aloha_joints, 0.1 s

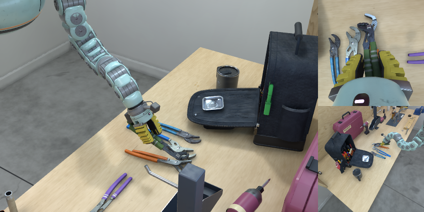R joints 74 2 -11 25 -4 -28 145, 463 -342 94, 39 -34 -86, -66 -75 0, 32. Torso joints 829. Camera 241 -1418 989, 18 80 -58, 98 -22 0
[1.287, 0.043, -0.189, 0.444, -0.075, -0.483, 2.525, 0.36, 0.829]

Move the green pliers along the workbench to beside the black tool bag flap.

[1.178, 0.030, -0.200, 0.474, -0.069, -0.515, 2.444, 0.26, 0.829]
